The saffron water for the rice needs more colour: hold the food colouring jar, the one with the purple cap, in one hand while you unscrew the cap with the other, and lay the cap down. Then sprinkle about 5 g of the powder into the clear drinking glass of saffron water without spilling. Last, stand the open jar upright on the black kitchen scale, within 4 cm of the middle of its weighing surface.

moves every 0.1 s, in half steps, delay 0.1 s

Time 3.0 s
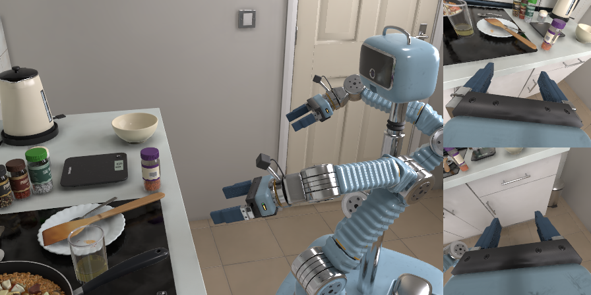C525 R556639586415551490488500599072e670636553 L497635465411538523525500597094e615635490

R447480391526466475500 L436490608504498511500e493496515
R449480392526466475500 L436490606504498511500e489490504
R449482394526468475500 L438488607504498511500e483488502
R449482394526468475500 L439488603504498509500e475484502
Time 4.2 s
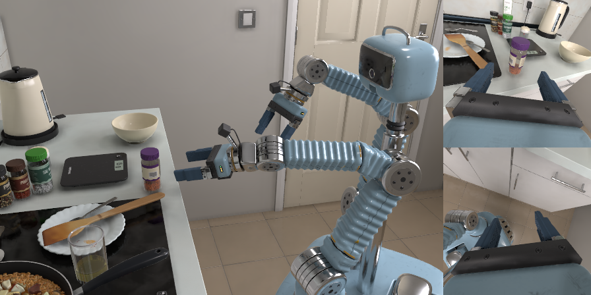C525 R533631539450585484438478575072e632620558 L474632503406526521522500598094e609631492

hold
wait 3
R502496500 L502494498
R502494500
hold
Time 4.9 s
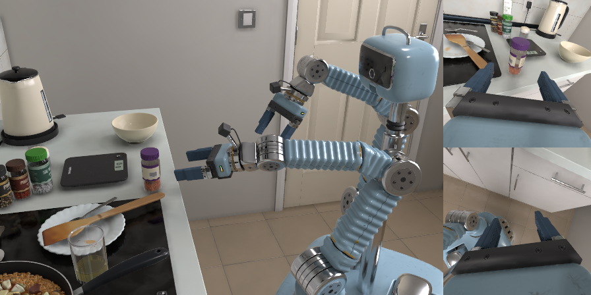C525 R533631539450585483438478575072e632620558 L475632503406526521522500598094e609631492

hold
hold
L493500503
L483502504
L463508508
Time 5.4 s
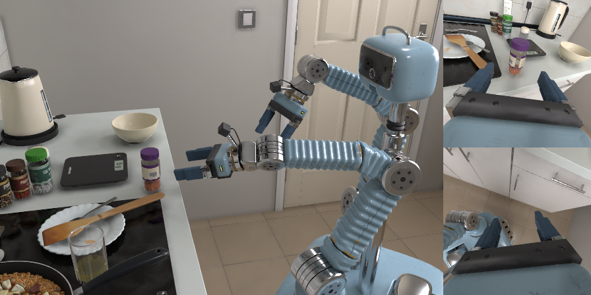C525 R533631539450585483438478575072e632620558 L474632503406526521522500598094e608631492

L446512512
L433516515
L429518516
L429518516
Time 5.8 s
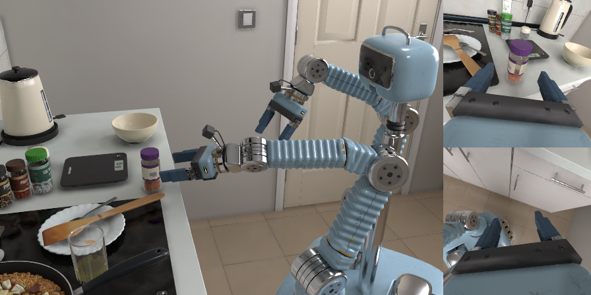C525 R533631539450585483438478575072e632620558 L463635505406526521522500598094e600626490

L435514514
L452510512
L470504507
hold
